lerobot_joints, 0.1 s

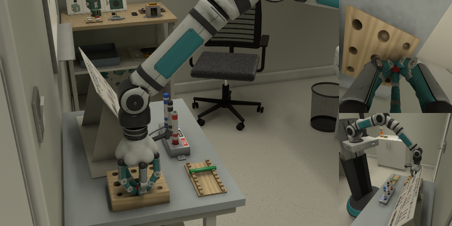R joints -18 64 69 0 46 -62, 685 206 56, 0 0 -100, 18 98 0, 16, tips 0 -15 148, 15 -5 147, 9 13 147, -10 13 147, -15 -5 147. Torso joints 774. Base. Camera 490 1110 714, 11 -89 -44, -99 -11 -3
{"j1.pos": -18.1, "j2.pos": 64.5, "j3.pos": 68.9, "j4.pos": 0.3, "j5.pos": 46.4, "j6.pos": -61.8, "grip.pos": 10, "thumb_x.pos": 0.0, "thumb_y.pos": -14.5, "thumb_z.pos": 147.5, "index_x.pos": 14.9, "index_y.pos": -4.8, "index_z.pos": 146.7, "middle_x.pos": 9.4, "middle_y.pos": 13.2, "middle_z.pos": 147.5, "ring_x.pos": -9.7, "ring_y.pos": 13.4, "ring_z.pos": 147.3, "little_x.pos": -15.1, "little_y.pos": -5.1, "little_z.pos": 146.6, "t1.pos": 774.3, "forward.pos": 0.0, "left.pos": 0.0, "turn_left.pos": 0.0}

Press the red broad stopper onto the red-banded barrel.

{"j1.pos": -18.0, "j2.pos": 64.6, "j3.pos": 68.9, "j4.pos": 0.4, "j5.pos": 46.4, "j6.pos": -61.8, "grip.pos": 10, "thumb_x.pos": 0.0, "thumb_y.pos": -14.1, "thumb_z.pos": 146.0, "index_x.pos": 11.9, "index_y.pos": -3.8, "index_z.pos": 146.7, "middle_x.pos": 9.7, "middle_y.pos": 12.6, "middle_z.pos": 146.0, "ring_x.pos": -10.1, "ring_y.pos": 13.9, "ring_z.pos": 145.8, "little_x.pos": -15.1, "little_y.pos": -4.1, "little_z.pos": 146.6, "t1.pos": 774.3, "forward.pos": 0.0, "left.pos": 0.0, "turn_left.pos": 0.0}
